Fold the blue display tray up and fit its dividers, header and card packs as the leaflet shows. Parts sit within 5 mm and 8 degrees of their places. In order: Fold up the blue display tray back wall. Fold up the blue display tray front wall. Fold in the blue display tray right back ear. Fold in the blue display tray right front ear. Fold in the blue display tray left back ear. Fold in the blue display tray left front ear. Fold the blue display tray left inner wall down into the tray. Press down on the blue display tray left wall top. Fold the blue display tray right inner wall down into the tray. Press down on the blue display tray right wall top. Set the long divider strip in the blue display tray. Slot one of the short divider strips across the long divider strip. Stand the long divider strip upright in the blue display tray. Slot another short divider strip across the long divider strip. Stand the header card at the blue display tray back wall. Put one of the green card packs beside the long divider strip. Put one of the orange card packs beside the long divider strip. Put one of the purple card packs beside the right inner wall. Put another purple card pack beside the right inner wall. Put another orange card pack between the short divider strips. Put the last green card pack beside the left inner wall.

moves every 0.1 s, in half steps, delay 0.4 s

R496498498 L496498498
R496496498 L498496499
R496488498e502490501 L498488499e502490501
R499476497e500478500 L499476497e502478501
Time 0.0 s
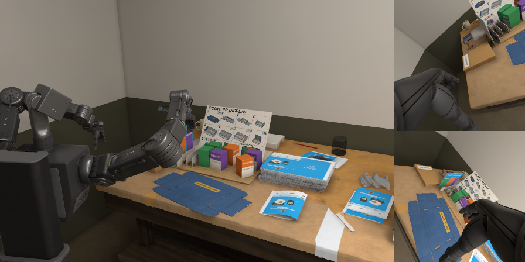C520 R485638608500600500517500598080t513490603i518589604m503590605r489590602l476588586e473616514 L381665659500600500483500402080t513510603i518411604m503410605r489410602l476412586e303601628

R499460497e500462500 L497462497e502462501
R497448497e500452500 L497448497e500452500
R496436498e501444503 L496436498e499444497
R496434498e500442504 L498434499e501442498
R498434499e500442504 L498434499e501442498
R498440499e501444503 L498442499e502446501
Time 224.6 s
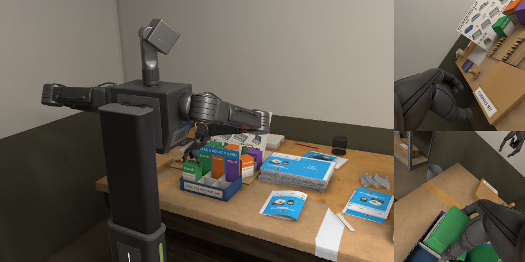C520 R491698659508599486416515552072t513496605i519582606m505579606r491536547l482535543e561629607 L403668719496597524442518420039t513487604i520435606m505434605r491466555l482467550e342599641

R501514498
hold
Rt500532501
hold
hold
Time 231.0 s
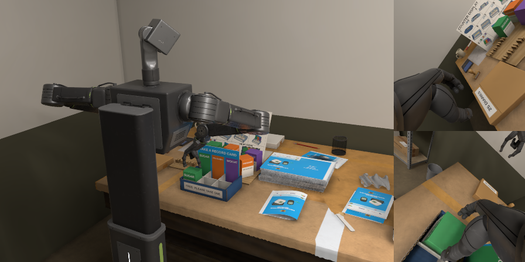C520 R491692659509599487416514553075t513496604i519583606m505583606r491536547l482535543e563626608 L403668719496597524442518420039t513487604i520435606m505434605r491466555l482467550e342600641

R609424539500526500500r500499504
R619442543500528500500
R626462546500528500500t500499500i500501500l500500501
R628488546500528500500l500500501
R627512548500528500500e509496484
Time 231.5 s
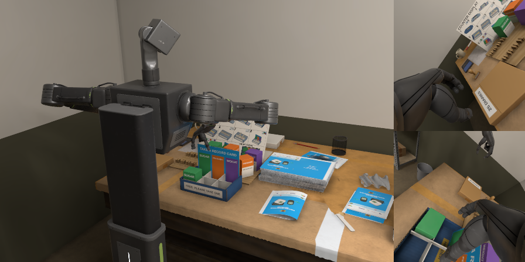C520 R506672665506599486425514565080t512492604i520587605m505587606r492533554l482532548e571615602 L403668718496597524442518420039t513487604i520435606m505434605r491466555l482467550e342600641

R625534549500526500500
R619552547500524500500
R615568547501522498500
R608578547501522498500
R603584545501524498500
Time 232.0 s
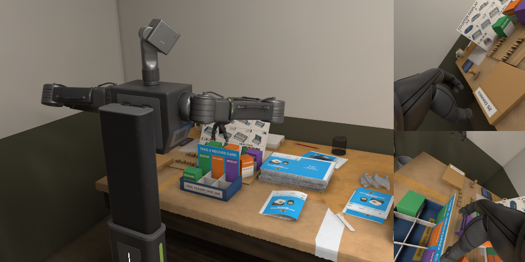C520 R531670675503599485439514578080t512491604i520588605m505587606r492533555l482532550e574613597 L403668718496597524442518420039t513487604i520435606m505434605r491466555l482467550e342600641

R599590543503526499500
R581578536503524499500
R550552521
R523526507
R506508500
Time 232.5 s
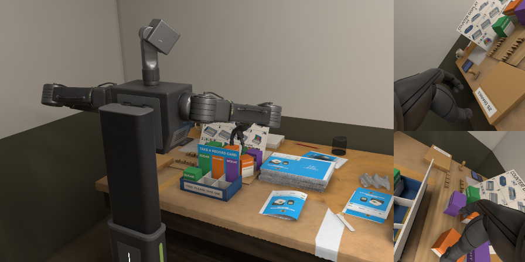C520 R552685685500599484452514586080t512491604i520588605m505587606r492533555l482532550e570620601 L403668719496597524442518420039t513487604i520435606m505434605r491466555l482467550e342600641

hold
R499500497501500498500
hold
hold
R500518500t500504501i500497501m500499500
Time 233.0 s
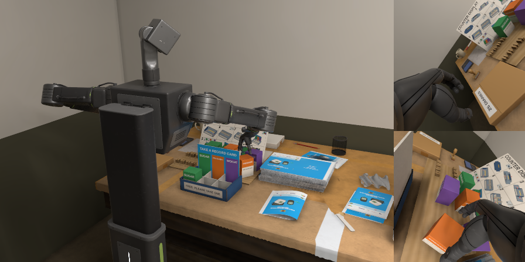C520 R559691687499599485458513590080t512491604i520588605m505587606r492533555l482532550e567624603 L403668718496597524442518420039t513487604i520435606m505434605r491466555l482467550e342600641

R501534503t500506502i500498501m500500499
R501546503t500515503i500494502m500495500r500501499l500501499
R502546501t500501500i500498500m500497500r500501500l500501500
R500544500t500506501i500498500m500496500
R499540497t500495499i500503499m500500499r500500501
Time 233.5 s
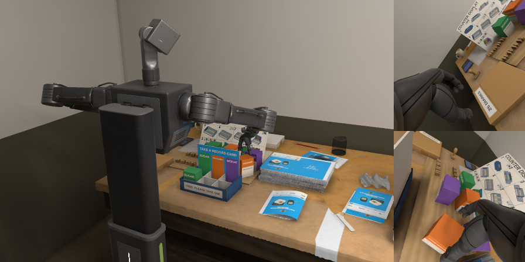C520 R559693688499599485458513590080t512494604i520586605m505586606r492533555l482532550e566625604 L403668718496597524442518420039t513487604i520435606m505434605r491466555l482467550e342600641

R499526497t500499500i500504499m500498500
Rt501509501i500499500m500494500r500500498l501500499
Rt500497499i500502499m500501500r500499500l501499500
Rt500502500i500501500m500497500r500500499
R501500498t500493498i500503499m500504500r500500501
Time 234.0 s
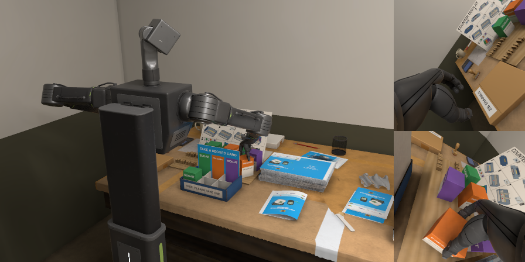C520 R559702688499599485458514590071t512498606i520582607m505583605r492534555l482533550e562630606 L403668719496597524442518420039t513487604i520435606m505434605r491466555l482467550e342600641

hold
hold
hold
Rt500505500i500496500m500495500
Rt500506500
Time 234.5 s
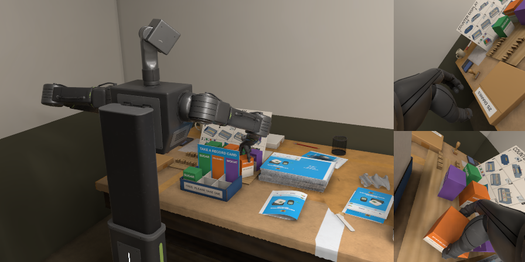C520 R559703688500599485458514590073t513497605i520583606m505582605r492534555l483532550e562630606 L403668719496597524442518420039t513487604i520435606m505434605r491466555l482467550e342600641

Rm500495500
Rt500505500i500497500m500495500
Rt500505500i500497500m500495500
Rt500506500m500495500
Rt500501500i500497500m500501500
Ri500497500
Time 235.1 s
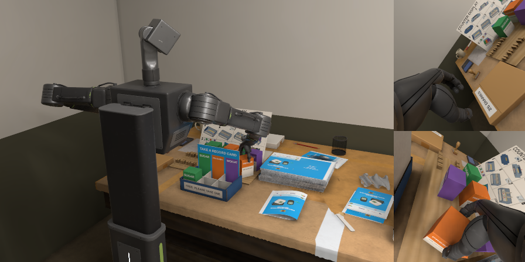C520 R559703688500599485458514590063t513502604i520578606m505576605r492534555l483532550e562630606 L403668719496597524442518420039t513487604i520435606m505434605r491466555l482467550e342600641

hold
Rt500509500i500499500m500496500
Rt501522499i500493500m500489499r500500498l500501499
Rt502534495i499486500m500484498l500500498
Rt502535494i499484500m500483497r500500497
Rt502535493i499483499m499482497l501500498
R499486497r500500498l501500498e506486502
R499462497r500500498
R499434497i499482499r500500498l500500498
R500410496
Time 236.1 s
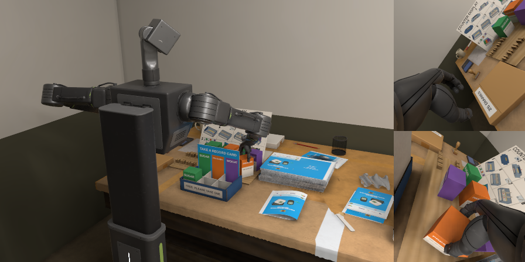C520 R559703688499599485458513590057t513506605i520575606m506576605r492534553l482533548e562630606 L403668718496597524442518420039t513487604i520435606m505434605r491466555l482467550e342600641

R497386497500502500500r500500498l500500498
R493370495498506499500
R485358494497516501500e535426484
R473356491496526500500r500501498l500501499e532420481
R460358481495536502500e530418480
